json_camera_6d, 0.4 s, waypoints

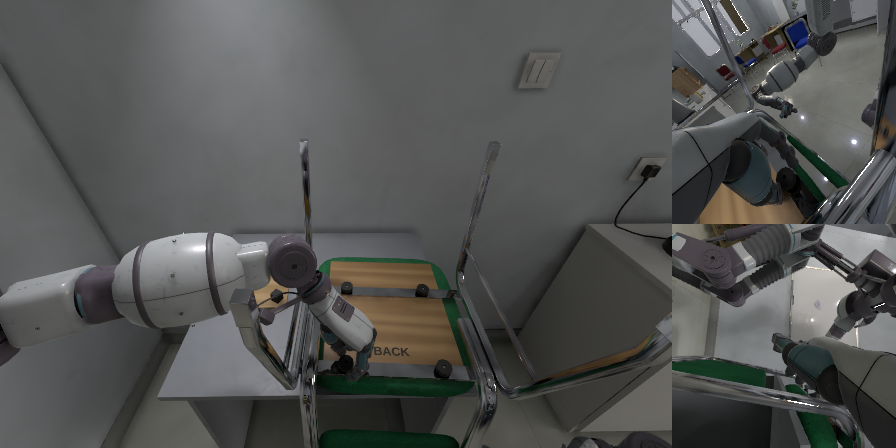R 320 449 582, -69 -6 72, -72 8 -69, 0, tips 83 118 98, 33 101 130, 7 105 137. L 21 278 574, 0 82 57, -94 -20 28, 3, tips 2 -41 153, 43 -75 154, 9 -55 87. Base. Head 0 35. Camera 1399, 0 -81 -58
{"right": {"position": [0.320, 0.449, 0.582], "rotation": [0.021, 0.995, 0.099, -0.720, 0.083, -0.689], "gripper": 0.000, "thumb": [0.083, 0.118, 0.098], "index": [0.033, 0.101, 0.130], "middle": [0.007, 0.105, 0.137]}, "left": {"position": [0.021, 0.278, 0.574], "rotation": [-0.343, 0.536, -0.771, -0.939, -0.200, 0.279], "gripper": 0.003, "thumb": [0.002, -0.041, 0.153], "index": [0.043, -0.075, 0.154], "middle": [0.009, -0.055, 0.087]}, "base": [0.000, 0.000, 0.000], "head": [0.001, 0.619]}

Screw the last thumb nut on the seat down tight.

{"right": {"position": [0.320, 0.449, 0.581], "rotation": [0.021, 0.995, 0.099, -0.720, 0.084, -0.689], "gripper": 0.000, "thumb": [0.084, 0.118, 0.099], "index": [0.033, 0.101, 0.130], "middle": [0.007, 0.105, 0.137]}, "left": {"position": [0.021, 0.278, 0.574], "rotation": [-0.344, 0.536, -0.771, -0.939, -0.200, 0.279], "gripper": 0.019, "thumb": [0.022, -0.031, 0.153], "index": [0.023, -0.085, 0.154], "middle": [0.009, -0.055, 0.087]}, "base": [0.000, 0.000, 0.000], "head": [0.001, 0.619]}
